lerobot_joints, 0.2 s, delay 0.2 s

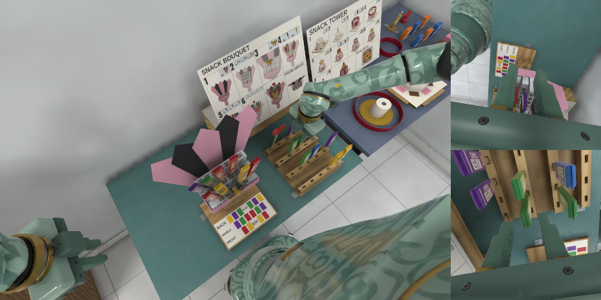R joints 71 53 -108 96 -127 68 123, 397 -306 166, 0 0 -100, -100 1 0, 34. L joints 101 76 -96 122 131 -100 -14, 358 312 437, 1 -18 -98, 100 -1 1, 22. Torso joints 495. Base. Camera 190 105 905, 38 -21 -90, -58 -82 -5
{"right_j1.pos": 70.8, "right_j2.pos": 52.6, "right_j3.pos": -108.2, "right_j4.pos": 95.7, "right_j5.pos": -127.2, "right_j6.pos": 67.6, "right_j7.pos": 122.8, "right_grip.pos": 31, "left_j1.pos": 101.2, "left_j2.pos": 75.9, "left_j3.pos": -96.5, "left_j4.pos": 122.0, "left_j5.pos": 130.9, "left_j6.pos": -99.9, "left_j7.pos": -14.2, "left_grip.pos": 20, "t1.pos": 495.5, "forward.pos": 0.0, "left.pos": 0.0, "turn_left.pos": 0.0}

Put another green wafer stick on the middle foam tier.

{"right_j1.pos": 68.4, "right_j2.pos": 50.5, "right_j3.pos": -107.8, "right_j4.pos": 92.6, "right_j5.pos": -127.3, "right_j6.pos": 65.7, "right_j7.pos": 123.3, "right_grip.pos": 28, "left_j1.pos": 101.2, "left_j2.pos": 75.8, "left_j3.pos": -96.5, "left_j4.pos": 122.0, "left_j5.pos": 130.9, "left_j6.pos": -99.9, "left_j7.pos": -14.2, "left_grip.pos": 20, "t1.pos": 495.5, "forward.pos": 0.0, "left.pos": 0.1, "turn_left.pos": 0.0}
